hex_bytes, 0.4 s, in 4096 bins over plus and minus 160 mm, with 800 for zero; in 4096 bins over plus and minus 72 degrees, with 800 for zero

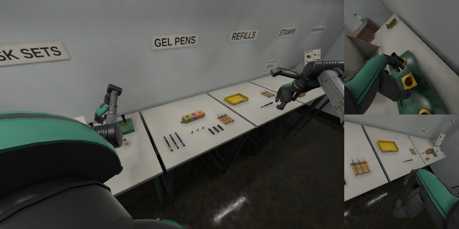R 486 313 446, 0 100 -1, 50 0 87, 26, tips 16 19 107, 16 76 108, 6 43 75, -10 40 66, -22 39 60. L -427 489 560, 1 100 0, 91 -1 41, 57, tips 15 -11 124, 24 -82 126, 6 -83 125, -10 -41 65, -22 -39 59. Base. Head 35 38. Camera 581, -1 63 78, 100 2 0

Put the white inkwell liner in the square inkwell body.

800800800800800800B8A8008008008008008008008008008008008008008008007FD80576480080080068880080080080080080080080080080180A811800800800800800800800800
